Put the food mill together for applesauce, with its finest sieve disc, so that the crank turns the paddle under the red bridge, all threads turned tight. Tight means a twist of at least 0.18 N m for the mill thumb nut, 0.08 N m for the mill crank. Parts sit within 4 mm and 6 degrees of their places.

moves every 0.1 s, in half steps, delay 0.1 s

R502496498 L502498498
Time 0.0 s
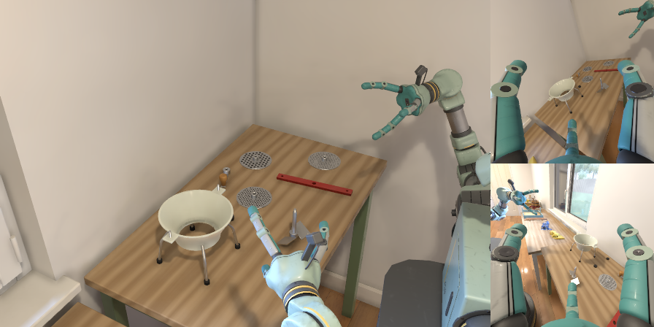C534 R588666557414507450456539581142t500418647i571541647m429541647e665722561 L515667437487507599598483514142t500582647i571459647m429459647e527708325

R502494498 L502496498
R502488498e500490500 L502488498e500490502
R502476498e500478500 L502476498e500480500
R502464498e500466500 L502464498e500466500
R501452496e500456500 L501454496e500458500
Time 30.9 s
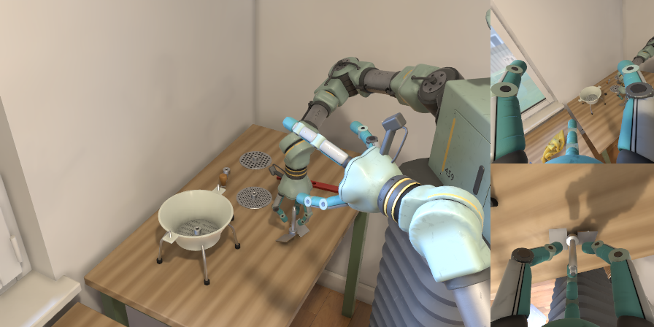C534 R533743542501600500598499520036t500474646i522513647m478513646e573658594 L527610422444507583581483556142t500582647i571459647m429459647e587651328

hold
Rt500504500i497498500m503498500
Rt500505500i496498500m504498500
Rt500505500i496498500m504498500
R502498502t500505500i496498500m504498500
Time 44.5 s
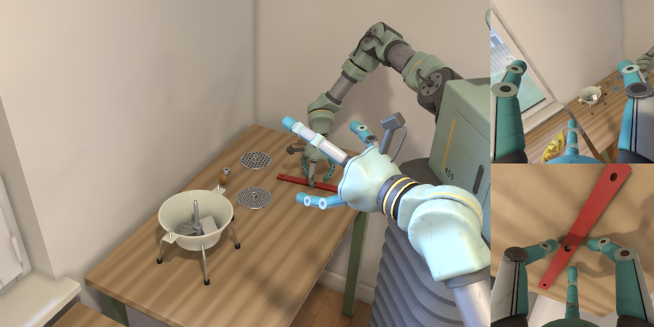C534 R556756607499600500539501592054t500465647i530517647m470518646e596638605 L527610423444507583581483556142t500582647i571459647m429459647e587651328

R502506498
hold
R502502498
hold
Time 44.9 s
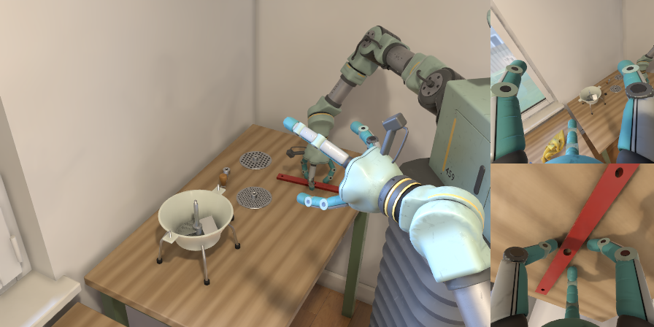C534 R556758607499600500539500592053t500465647i530517647m470518646e595640605 L527610422444507583581483556142t500582647i571459647m429459647e587651328

Rt500501500i499500500
Rt500509500i492496500m507496501
Rt500512500i490494500m509494501
Rt500512500i490494500m510494500
Rt500498500i496498500m511494500
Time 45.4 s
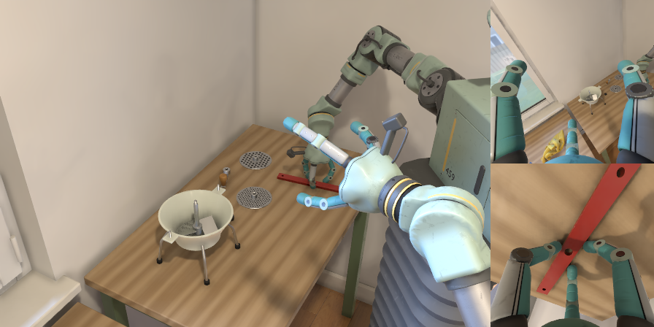C534 R557758607500600500539500592040t500474647i523513647m474515647e595640605 L527610422444507583581483556142t500582647i571459647m429459647e587651328

Rt500506497i493495496m507496497
Rt500518492i481487489m517490491
Rt500528486i472482481m525485483
Rt500528486i474482481m526483482
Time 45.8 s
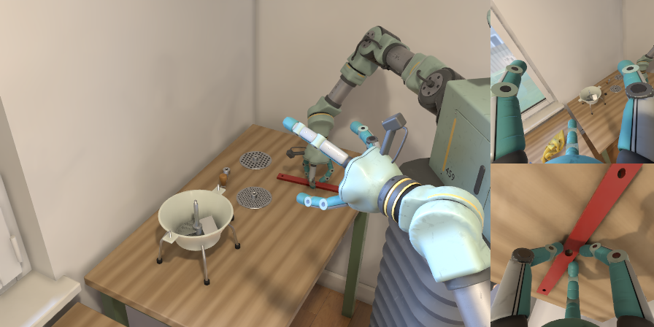C534 R556758606499600499539501592025t500476646i513512643m486512643e595640605 L527610422444507583581483556142t500582647i571459647m429459647e587651328

Rt500529485i482482486m517483487
Rt500528486i485482488m511484491
Ri486481488m510483491
Rt500527486i487481488m509483491
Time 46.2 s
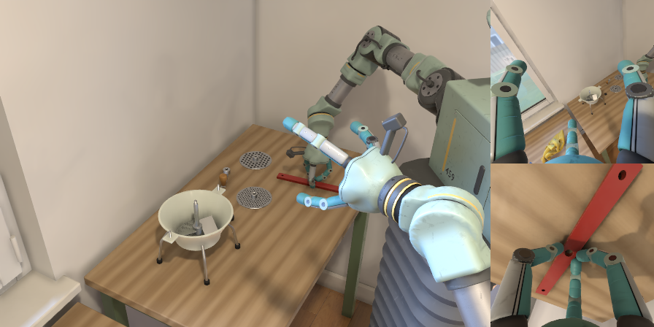C534 R556758607499600500539501592018t500476646i508512642m493512641e595640605 L527610422444507583581483556142t500582647i571459647m429459647e587651328

Rt500526487i488481489m508483492
Ri490481490m507484493
Rt500525488i491481490m505484493
Ri492481491m504484494
Rt500524488i493482491
Ri494482492m502485496
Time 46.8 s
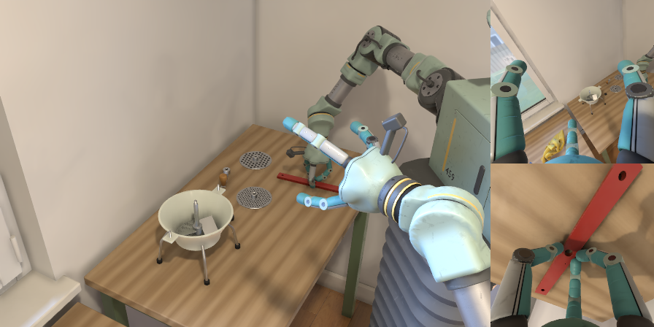C534 R556758607499600500539500592018t500476646i507511642m492511641e595640605 L527610422444507583581483556142t500582647i571459647m429459647e587651328

R502496498t500524489i495482492m501485496
R502474498i496482493
R499448494m500485497
R485424484500508500500
R473416468500518498500t500523489i498481494m498485497
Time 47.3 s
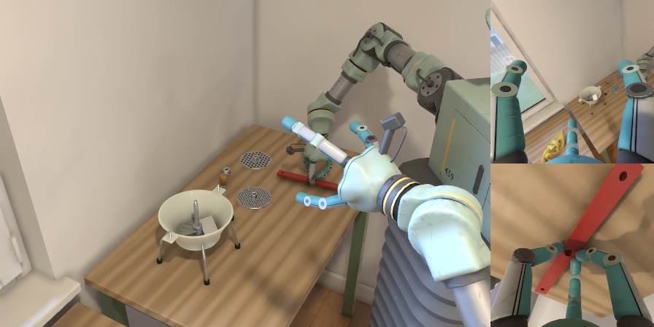C534 R556753607499600500539501592018t500476646i507511642m492511642e596637605 L527610423444507583581483556142t500582647i571459647m429459647e587651328

R453422447500530498500i499481494m497485497
R439432435500536498500t500522490i500482495m496486498
R430440428500540498500i501482495m495486498
R426444427500542498500i502482495m494486498
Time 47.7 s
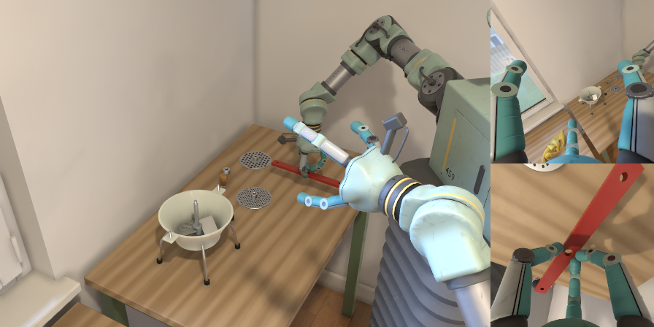C534 R547741598500600500554500584018t500475646i507511642m492511642e598633605 L527610422444507583581483556142t500582647i571459647m429459647e587651328

R428444426500542498500
R429444424500542498500t500521490i503483496m493486499
R429444424500542498500
R429444424500542498500
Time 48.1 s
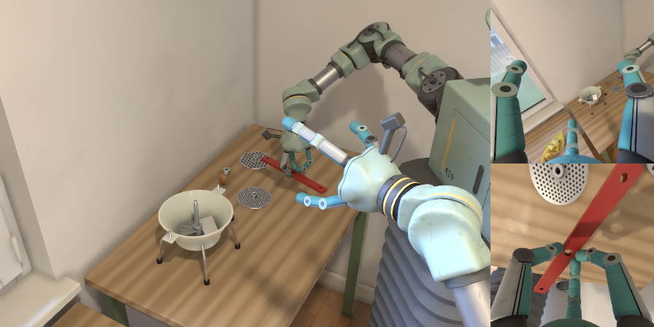C534 R535732585502600499573499568018t500475646i507511642m492511642e593637604 L527610423444507583581483556142t500582647i571459647m429459647e587651328

R428444426500542498500t500522490e438530481
R428444426500542498500e432526476
R428444426500542498500
R429444424502542498500
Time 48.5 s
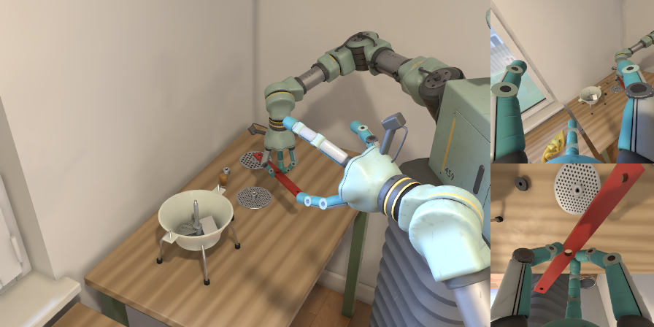C534 R522723573503600498588498548018t500475646i507511642m492510642e584642601 L527610422444507583581483556142t500582647i571459647m429459647e587651328

R429444424502542498500
R429444424502542498500
R430444426502542498500
R428446426502542498500
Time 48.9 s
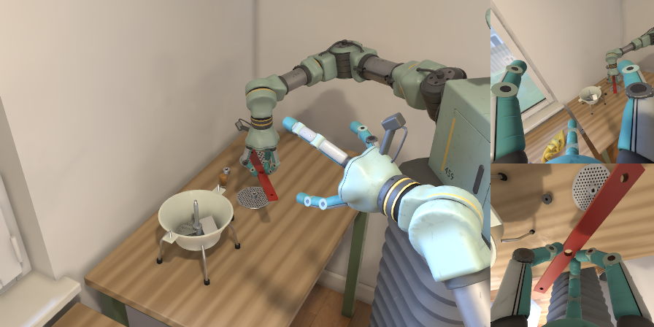C534 R510714560504600498597496524018t500475646i507511642m492510642e571645596 L527610422444507583581483556142t500582647i571459647m429459647e587651328

R427450424502542498500
R425456423502544498500
R425464421502546498500
R423474419502546498500
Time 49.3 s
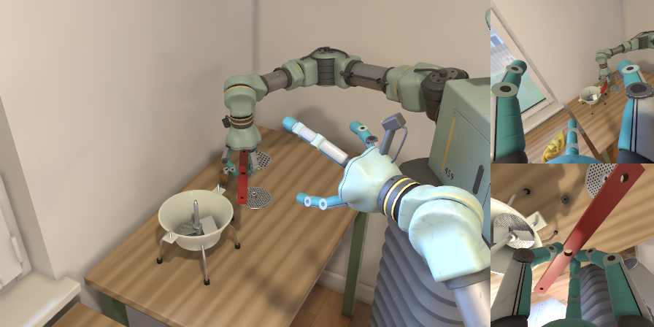C534 R497706547505600498600494499018t500475646i507511642m492510642e556647586 L527610422444507583581483556142t500582647i571459647m429459647e587651328

R422486417502546498500
R420496417502546498500
R420500417502546498500
R425504421502544498500
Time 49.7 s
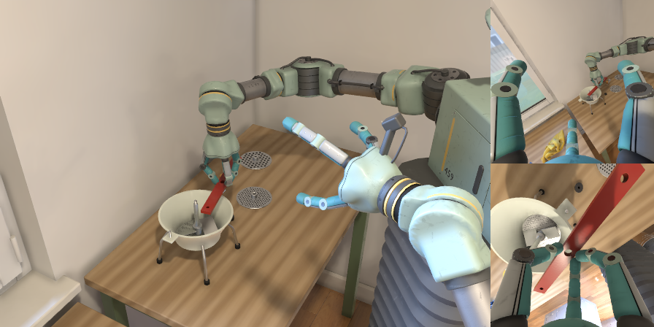C534 R483705533507600497595493471018t500475646i507511642m492510642e542648572 L527610422444507583581483556142t500582647i571459647m429459647e587651328

R435502431502540500500t500522489i504483497m493487499
R449502445502532500500
R470500466502520500500
hold
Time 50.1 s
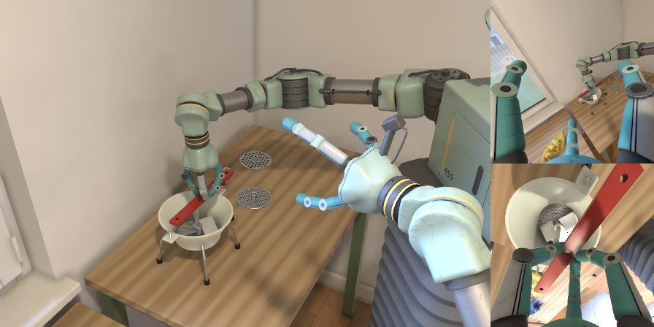C534 R471706521508600497586492450018t500475646i507511642m492510642e532648556 L527610422444507583581483556142t500582647i571459647m429459647e587651328

R500496498t500523489m493486499
Ri503482496m494486499
hold
hold
